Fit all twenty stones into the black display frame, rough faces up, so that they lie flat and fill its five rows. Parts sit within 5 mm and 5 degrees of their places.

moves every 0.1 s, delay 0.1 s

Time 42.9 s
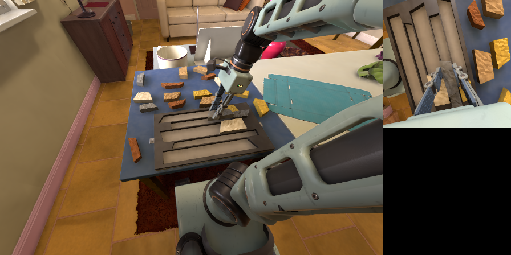C553 R522592340476597496482500598032e539497260

R501504500501501500500
R503509500
R503510500
R502508501
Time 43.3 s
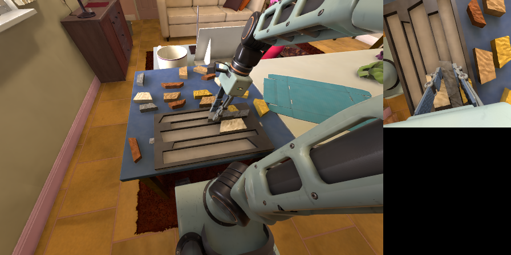C553 R522595340476597497483499599032e539497260

R501506500
R501504500
R502503500
R501502500
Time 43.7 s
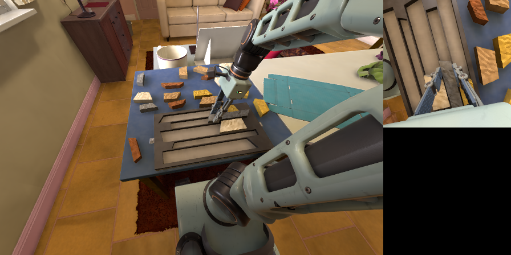C553 R523598340476597497483499599032e538497261

R500501500
hold
hold
R500501500500500500510
R500501500500500500509
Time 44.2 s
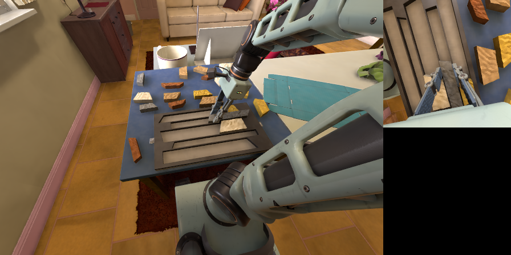C553 R523598341476597497483499599033e537497262

hold
hold
hold
hold
R503489501500498500521
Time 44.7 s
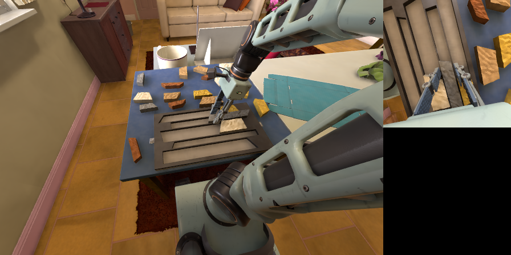C553 R523598341476597497483499599042e537497262

R508479502500494499500
R525480508501482497500
R543488513502469495500
R554495517502462494500
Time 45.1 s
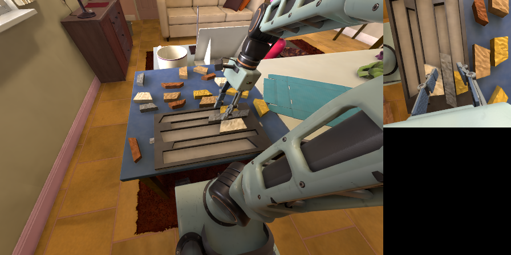C553 R531591343480598494464498593063e537497263

R560499518504458494500
R561501519505456494500
R562501518506456495500
R559501518507458496500e488507533
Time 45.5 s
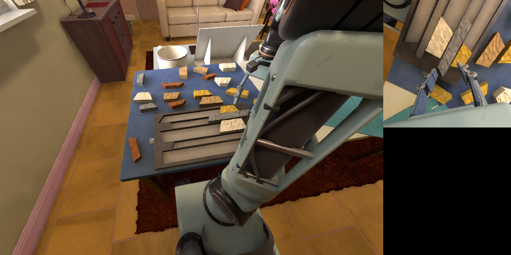C553 R557590350493599492415499553063e524497279

R556501517507460497500
R545503514506468497500
R532506510505478498500
R517507506503488499500
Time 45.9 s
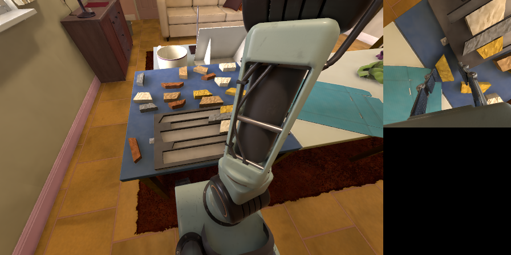C553 R579591357499600499400499502063e522500293

R506506503
R500504501
hold
hold
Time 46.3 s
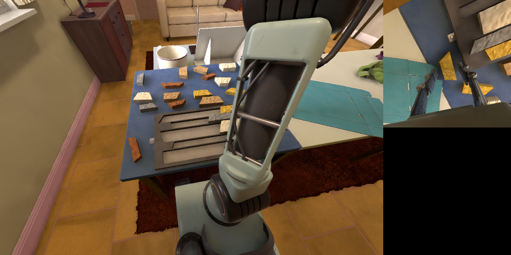C553 R581593358500600501400500495063e523501296

R500506500500500500492
R500513499500500500490
R500515500
R500512500500500500495
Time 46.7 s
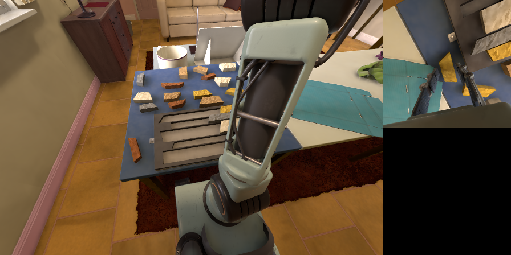C553 R581597358500600501400500495053e523502296

R500509500
R500506499
hold
hold
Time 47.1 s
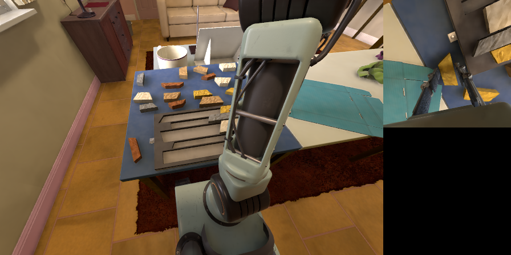C553 R581601358500600500400500495047e523502298

R500499501500500500480
hold
R500500500
hold
